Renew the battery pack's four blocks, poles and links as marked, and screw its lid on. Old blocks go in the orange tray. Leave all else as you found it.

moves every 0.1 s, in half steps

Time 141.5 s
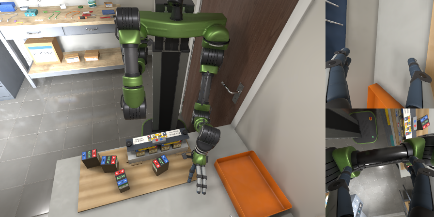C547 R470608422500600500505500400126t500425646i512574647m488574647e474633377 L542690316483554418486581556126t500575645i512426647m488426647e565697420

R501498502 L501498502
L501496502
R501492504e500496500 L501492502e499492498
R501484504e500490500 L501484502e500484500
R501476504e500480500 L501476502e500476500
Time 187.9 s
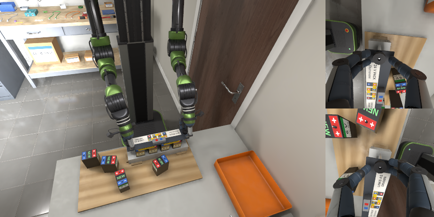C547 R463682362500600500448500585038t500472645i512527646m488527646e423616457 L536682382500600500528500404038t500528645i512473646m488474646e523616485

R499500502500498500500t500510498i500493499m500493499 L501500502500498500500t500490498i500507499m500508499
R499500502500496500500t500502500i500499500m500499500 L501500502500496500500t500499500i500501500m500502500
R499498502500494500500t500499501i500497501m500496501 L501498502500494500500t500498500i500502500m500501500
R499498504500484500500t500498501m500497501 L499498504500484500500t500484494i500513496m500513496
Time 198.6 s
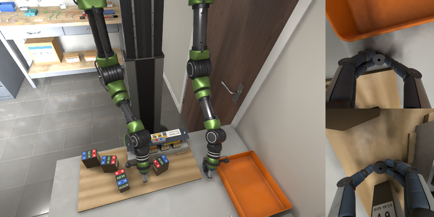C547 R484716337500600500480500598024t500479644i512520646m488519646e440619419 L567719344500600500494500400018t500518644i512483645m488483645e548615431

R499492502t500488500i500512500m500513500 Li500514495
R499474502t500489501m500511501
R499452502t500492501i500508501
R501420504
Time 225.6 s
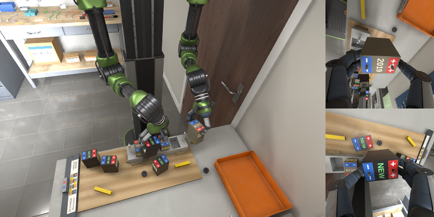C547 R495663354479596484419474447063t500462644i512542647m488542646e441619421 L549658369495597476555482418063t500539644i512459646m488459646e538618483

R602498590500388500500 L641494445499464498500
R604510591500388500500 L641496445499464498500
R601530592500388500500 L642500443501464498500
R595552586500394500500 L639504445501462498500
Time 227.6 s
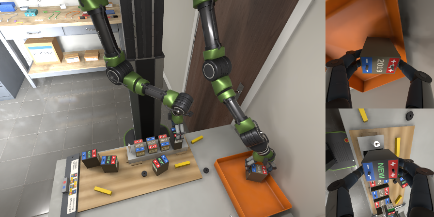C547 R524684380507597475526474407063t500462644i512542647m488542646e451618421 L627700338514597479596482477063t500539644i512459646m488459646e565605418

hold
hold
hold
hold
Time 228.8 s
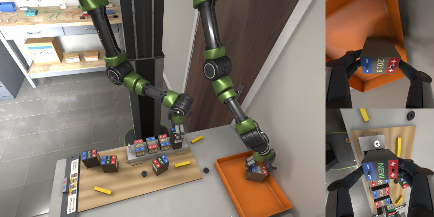C547 R524684380506597478526477406063t500462644i512542647m488542646e452618421 L627700338513597479596482477063t500539644i512459646m488459646e565605417

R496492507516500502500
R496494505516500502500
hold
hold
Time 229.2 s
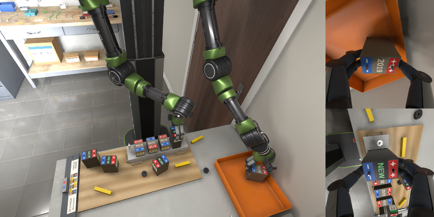C547 R524684381505599487526487404063t500462644i512542647m488542646e454617418 L627700338513597479596482477063t500539644i512459646m488459646e565605417

hold
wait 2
R499496504
R499498504502500501500
R499500502504498501500
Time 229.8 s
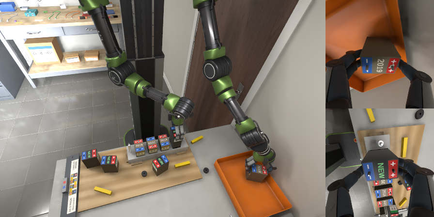C547 R524684381504599488526488404063t500462644i512542647m488542646e454617418 L627700338513597479596482477063t500539644i512459646m488459646e565605417

R501500498504500501500
R501502496504500501500
R499502496506500502500
R499504496506500502500
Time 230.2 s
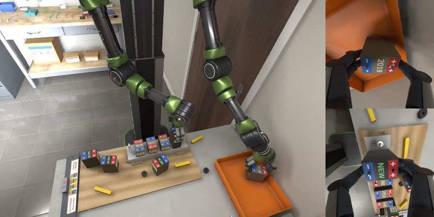C547 R524685381503600492527491404063t500462644i512542647m488542646e456616417 L627700338513597479596482477063t500539644i512459646m488459646e565605417

R499506496506500500500
R499510498
R499512498504500501500t500544484
R498516499
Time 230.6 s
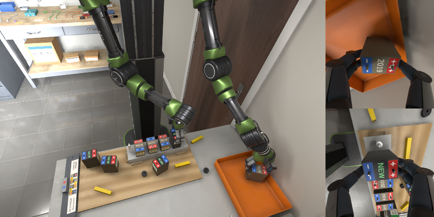C547 R524688380503600495527494404063t500462644i512542647m488542646e457616415 L627700338513597479596482477063t500539644i512459646m488459646e565605417

R498520499
R498524501
R498526501
R498524501
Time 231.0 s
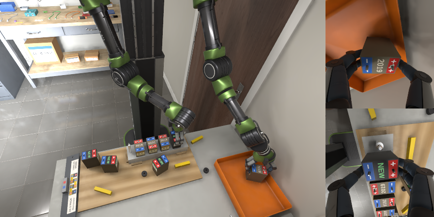C547 R524693380503600495527494404063t500462644i512542647m488542646e459615414 L627700338513597479596482477063t500539644i512459646m488459646e565605417

R498520501
R498514501
R499508502
hold
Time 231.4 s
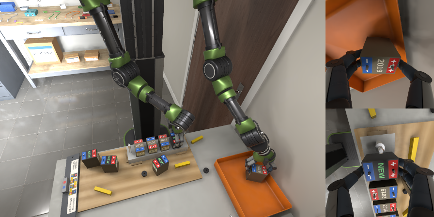C547 R524696380503600495527494404063t500462644i512542647m488542646e460615413 L627700338513597479596482477063t500539644i512459646m488459646e565605417

hold
R498498501
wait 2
R500502500t500523495i500479497m500480497 L492512506t500476495i500521497m500521497
Rt500499500i500500501m500499500 L492510506t500501500i500501500m500501500
R498500501t500499500i500501500m500501500 L492508506t500501500i500499500m500499500
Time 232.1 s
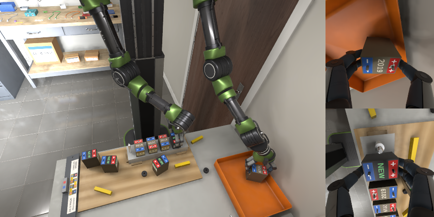C547 R524696380503600495527494404065t500461644i512543647m488543646e460614413 L627701338513597479596482477065t500541645i512459646m488459646e565605417

R498498501t500498500i500502500m500502500 Lt500501500i500497500m500497500
Rt500497500i500503500m500503500 L495502505t500501500i500495500m500495500
R498492501t500490501i500507500m500508500 L495492505t500506500i500492500m500491500
R497476503t500481501i500514500m500514500 L495474505t500516500i500485500m500485500
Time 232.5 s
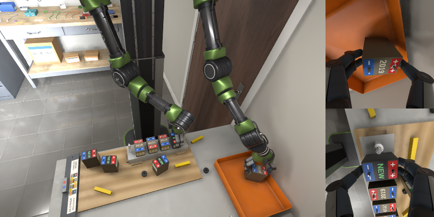C547 R525696380503600495527494404073t500456644i512546647m488547647e459615413 L627702338514597480596482477074t500545645i512454646m488454646e565605418

R501458498499500498500t500485501i500510500m500510500 L493456504i500489500m500489500
R527440476488504484500t500492500 L478438506498504499500t500508500
R549430449479506471500i500501499 L451432512500508500500
R529436425474496472500 L414438518500514500500t500499501
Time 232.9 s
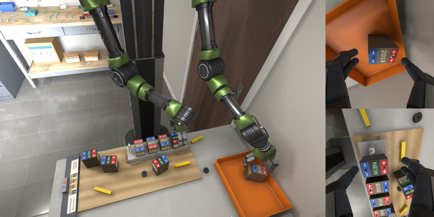C547 R529687376511599489524486404097t500442645i512556647m488556647e457615415 L623692339513597479595481475097t500558645i512444646m488444646e559611426

R486454409478478482500 L382448524500520500500
R443476391481460495500 L360462528500524500500
R417492378480444505500 L351470530499528502500
R402502372478434513500 L349480529499530502500
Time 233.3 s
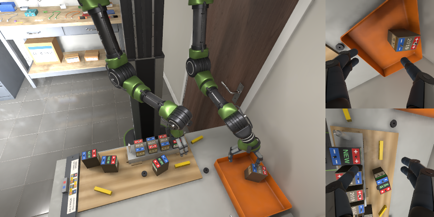C547 R523681356521596480542472414097t500442645i512556646m488556647e455615411 L601684343510597477591481462097t500558646i512444646m488444646e547618441

R391504377479426517500 L347484529499532502500
R372500399483422522500 L347488529499532502500
R352498426488422528500 L346490531499534502500
R338496462492424531500 L346492531499534502500
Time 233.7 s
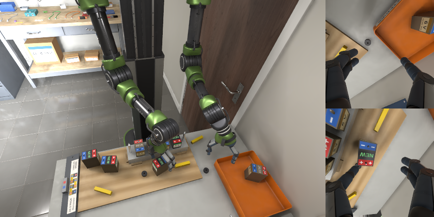C547 R502681337520596480579472446097t500442645i512556646m488556647e452615407 L573682348505597476582482445097t500558646i512444646m488444646e540620456

R331496489493426531500 L346494531499536502500
R327496511498432529500 L346496531499536504500
R328496523503438528500 L348498531501536504500
R332500531505448526500 L349498529501536504500
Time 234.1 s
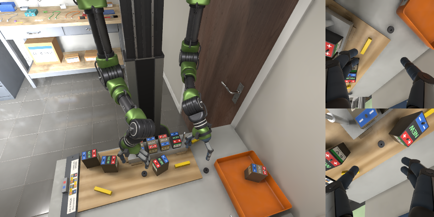C547 R471680336512598485598486486097t500442645i512556646m488556647e440619418 L545681353499597475568482429097t500558646i512444646m488444646e539620465

R342504533508456523500 L349500529501536502500
R361512532512468518500 L347500529501534502500
R386520531515480514500 L347502529499532502500
R425530531516492511500 L347502529499532504500
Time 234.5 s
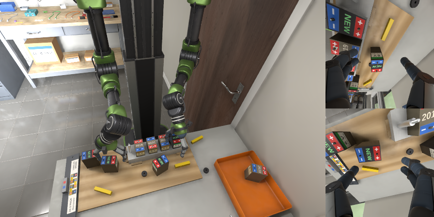C547 R445682342503600494600497508097t500442645i512556646m488556647e434620428 L518680358493597476551483416097t500558646i512444646m488444646e541620467

R459532528512500508500 L347504529501530504500
R485522519507504504500 L349504527501528504500
R495510511 L356506527501526502500
L371508525501522502500
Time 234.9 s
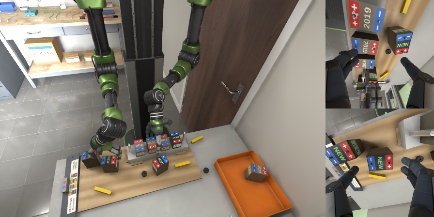C547 R439687345500600500600500507097t500442645i512556646m488556647e433620429 L491681363488597478536483408097t500558646i512444646m488444646e539620462

L393514520501518502500
L429520516
L461524508499506502500
L486518505
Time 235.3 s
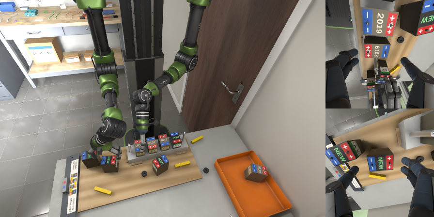C547 R439687345500600500600500507097t500442645i512556646m488556647e433620429 L476685366486597480528484405097t500558646i512444646m488444646e535620458

hold
hold
hold
hold
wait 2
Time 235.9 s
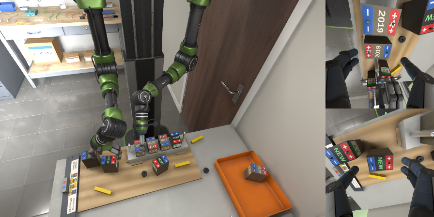C547 R439687345500600500600500507097t500442645i512556646m488556647e433620429 L475686365485597479528484405097t500558646i512444646m488444646e535620458

R503498503
hold
hold
hold
R499508502t500505500i500495500m500496500 L499508502t500497500i500505500m500505500
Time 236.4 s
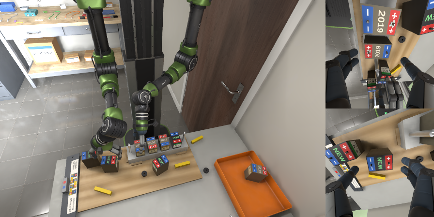C547 R440687345500600500600500507097t500442645i512556646m488556647e433620429 L475686365485597479528484405097t500558646i512444646m488444646e535620458

R500518500t500506500i500494500m500495500 L499518502t500496500i500506500m500506500
R502530499t500506500i500494500m500495500 L499530502i500506500
R503538497t500506500i500494500m500495500 L499538502t500496499i500506500m500506500
R502542499t500506500i500494500m500495500 L499542502501500498500t500496500i500506501m500506501
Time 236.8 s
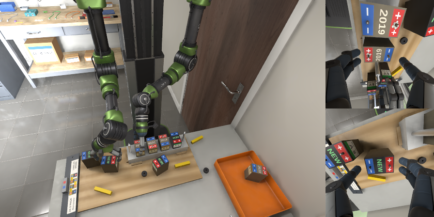C547 R440691345500600500600500507085t500449645i512550646m488551647e434620428 L475690365485597480528484405086t500553646i512450646m488450646e534620457

R502538499500498500500t500506500i500494500m500495500 L501540504t500495500i500506500m500506500
R502532501t500506500i500494500m500495500 L501534504t500494500i500505500m500505500
R502524501t500506500i500495500m500495500 L501526502i500505500m500505500
R501518502t500506500i500495500m500495500 L499518502t500495500i500505500m500505500
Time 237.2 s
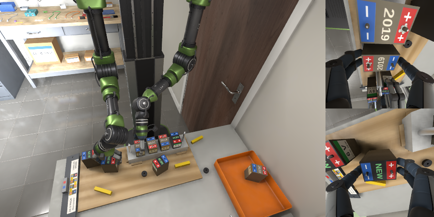C547 R440698344500600500600500507072t500456645i512543646m488545647e434620426 L475697366486597480528484405074t500547645i512456646m488456647e533620455

R499512502t500501500i500495500m500495500 L499510502t500495500i500505500m500505500
Ri500495500m500495500 L501506502t500495500i500499500m500500499
R501504502t500499500i500500501m500495500 Lt500499500i500501500m500501500
R501500502t500502500i500499500m500499500 Lt500482498i500514499m500513499
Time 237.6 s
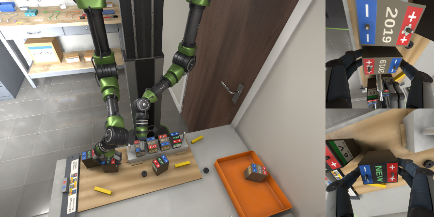C547 R440700344500600500600500507068t500456645i512541646m488541647e434620425 L475699366486597480528484405069t500544645i512457646m488458646e533620455

Rt500520498i500487499m500488499 L501498502t500465491i500529495m500528495
Rt500538490i500472494m500475495 L499488502t500454483i500538490m500538490
R499494502t500548482i500463490m500464491 L499474502
R501476502500494500500t500546482m500464490 L500452500t500455483i500540489m500540489
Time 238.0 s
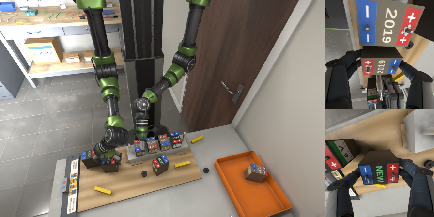C547 R440700344500600500600500507063t500460645i512540647m488540646e434620426 L475698366486597480528485405064t500540645i512459646m488459646e533620455

R503450503499486502500t500546482i500461489m500462489 L500430500i500540488
R507414504499462502500t500545482 L502402501498496501500
R512384509500440500500 L506376502498494501500
R522366517500416500500 L521368498498490499500
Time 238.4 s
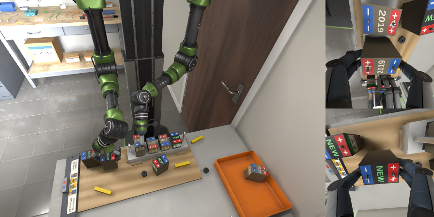C547 R441688345500600501596500527063t500460645i512540647m488540646e433621432 L475683365486597480529484406064t500540645i512459647m488459646e535620458

R535364524498400499500 L541378493500486500500
R553376535498390499500 L571414482500482500500
R569392544500386500500 L599448473500480500500
R589416553500386500500 L622478465500476500500
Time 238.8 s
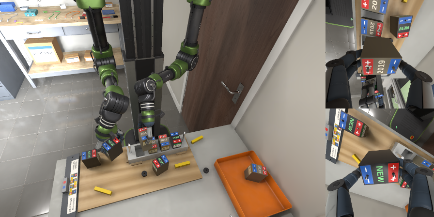C547 R449666350500600500559500581063t500460645i512540647m488540646e428620444 L486666362488597479539485409064t500540645i512459647m488459646e537620460

R603442561500388500500 L635488460498474499500
R612472568498394499500 L642494460498472499500
R610502567500404500500 L644496460499472498500
R585540554501426498500 L644494460499470498500
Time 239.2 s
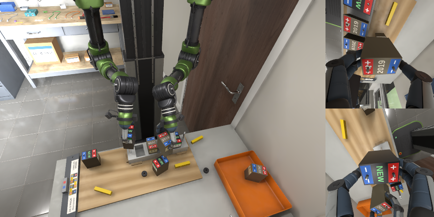C547 R468659361499600499496500600063t500460645i512540647m488540646e420618450 L512666355492597477553485417064t500540645i512459647m488459646e539620462

R555574536501448498500 L642494458499470498500
R526596519501472498500 L642494458499468498500
R510602509 L642494458498468499500
R501586504 L642494458498468499500
